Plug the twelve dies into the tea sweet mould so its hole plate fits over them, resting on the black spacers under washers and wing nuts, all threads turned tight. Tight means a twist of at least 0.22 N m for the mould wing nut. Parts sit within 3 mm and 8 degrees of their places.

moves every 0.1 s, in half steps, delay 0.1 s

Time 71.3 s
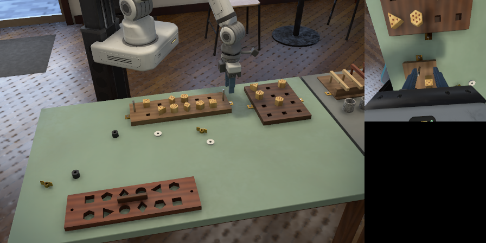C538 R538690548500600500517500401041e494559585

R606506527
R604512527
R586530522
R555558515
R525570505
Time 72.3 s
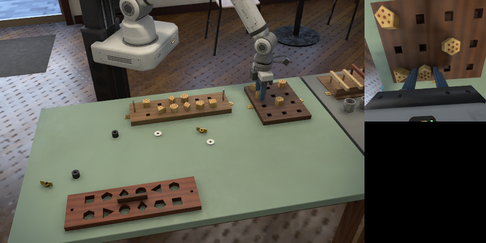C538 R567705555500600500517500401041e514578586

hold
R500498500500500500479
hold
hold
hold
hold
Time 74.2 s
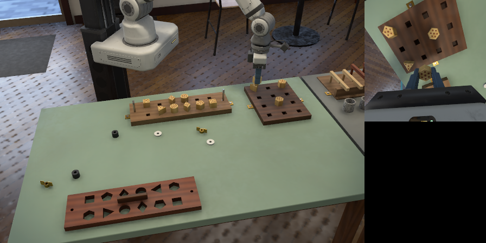C538 R562686556500600500479500402029e505565591

R434498501500538500500
R432500502500540500500
R434498503500540500500
R434498503500538500500
R432498504501538502500
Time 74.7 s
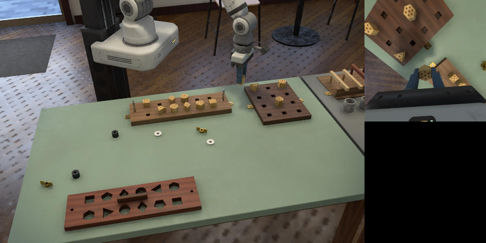C538 R545686556500600500447500415029e496558591

R432500502501538502500
R434500501500538500500
R434498501500538500500
R434498501500538500500
R434502503500538500500
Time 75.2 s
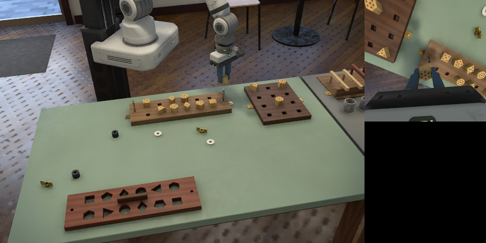C538 R528686556500600500422500438029e488552591

R442510503500538500500
R454520501501538502500
R469534501501538502500
R484550501500538500500
R494554500500534500500
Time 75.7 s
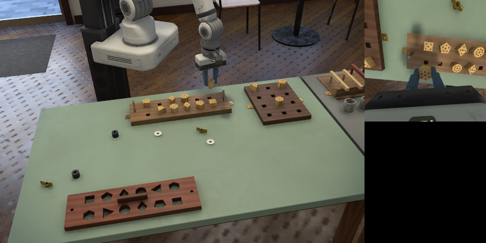C538 R516691557500600500405500468029e484551589

R498548501500524500500
R500532500498514501500
R500516500
R500504500
hold
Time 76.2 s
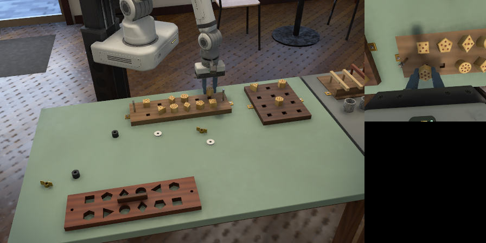C538 R516700557500600500401499483029e489557583

hold
R500508500
R500516500502502499500
R500520500
R500518500
R500516500
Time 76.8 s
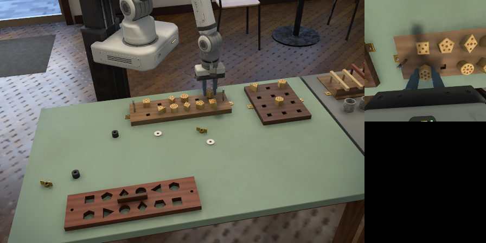C538 R516703557500600500401500484029e490559582

R500514500
R500510500
hold
hold
R500504500500500500511
hold
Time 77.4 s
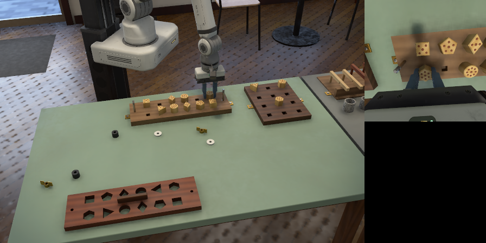C538 R516705557500600500401500484029e492561580

hold
hold
hold
hold
R500486500
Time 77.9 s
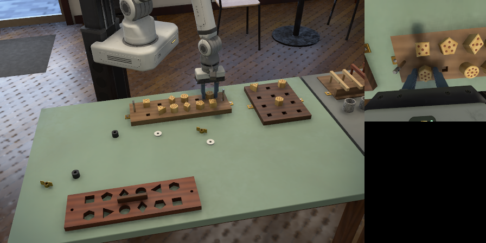C538 R516706557500600500401500484040e492561580

R500464500
R511440503
R529426508
R558436514
R589464519
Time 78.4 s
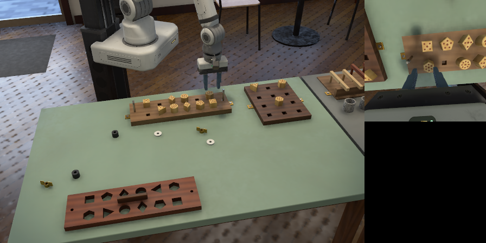C538 R520693558500600500401500484040e488554586

R607490524
R615500528
R615500528
R614500526
R614502526
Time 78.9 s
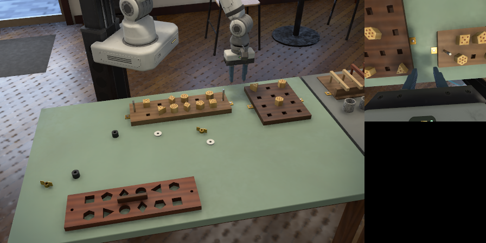C538 R547690564499600500401499484040e498558593

R614502526
R613500529499498498500
R612500527
R612504527
R612508525
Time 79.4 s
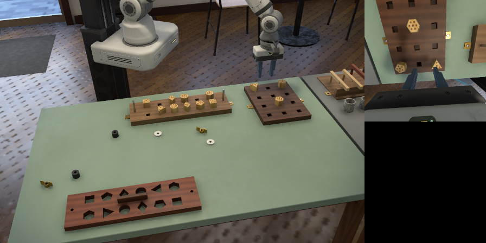C538 R576691571500600500401499483040e512569598

R594526522
R563556517
R531570507
R511564503
R502540499
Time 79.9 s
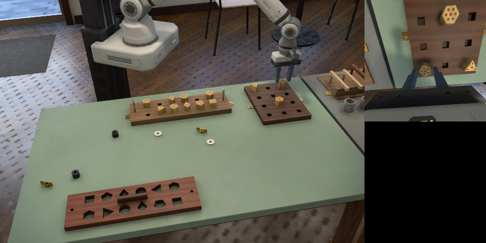C538 R594702575499600500401499483040e525585600

R500518500
hold
hold
R498498501500500500481
hold
hold
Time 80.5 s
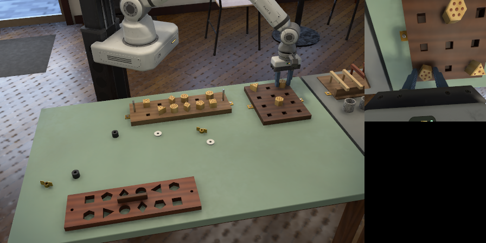C538 R594705575500600500401500483040e527589599

hold
hold
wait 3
R500496500
R500478500
R499452498500496500500
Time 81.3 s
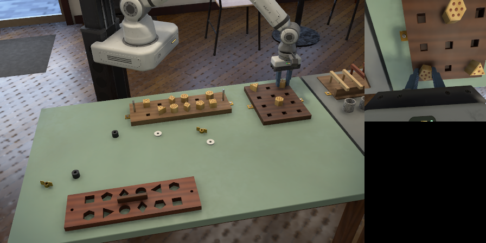C538 R594705575500600500401500483032e526588599

R495424497500486500500
R484412496500476500500
R453426491501468502500
R422454484501464502500
R400480480500464500500
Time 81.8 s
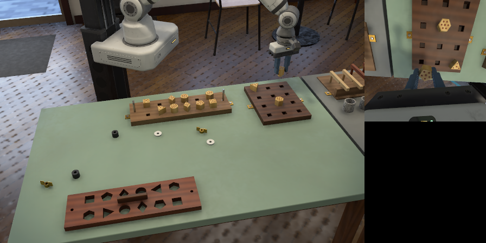C538 R588688574500600500406500465032e520576600

R391492478500466500500
R387498477501468502500
R386498476501468502500
R386498476500468500500
R387498477500468500500
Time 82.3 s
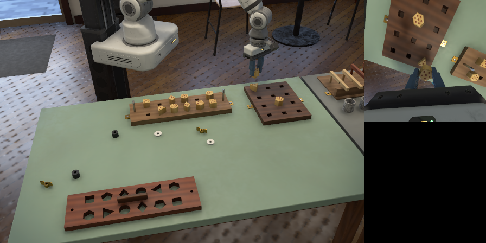C538 R560686568500600500421500439032e505562597

R387500477499468502500
R387500477499468502500
R387498477501468502500
R386498476500468500500
R386498476500466500500
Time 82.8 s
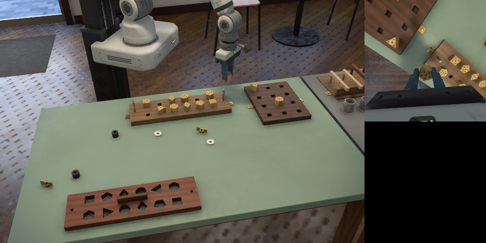C538 R531686562500600500441501419032e490552594

R387500477499466502500
R387500477499468502500
R389500477501468502500
R388498475500468500500
R386498476498466501500
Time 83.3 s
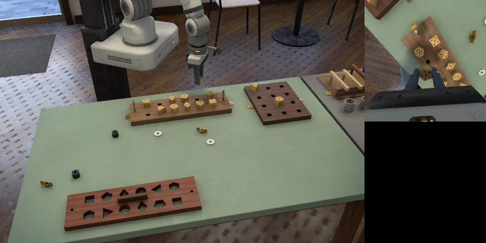C538 R502686556500600501467501406032e475547590

R386498476498466501500
R386500476499468502500
R388504475501468502500
R395512477501466502500
R422538484499466502500
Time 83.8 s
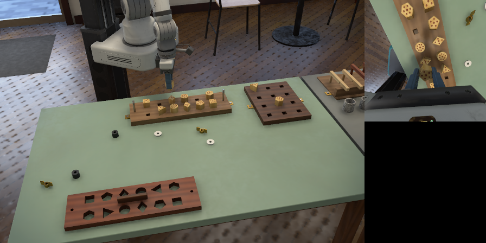C538 R473687551501600500496501400032e460544586

R453564489499468502500
R479568494501476502500
R493552496500486500500
R500526500
hold
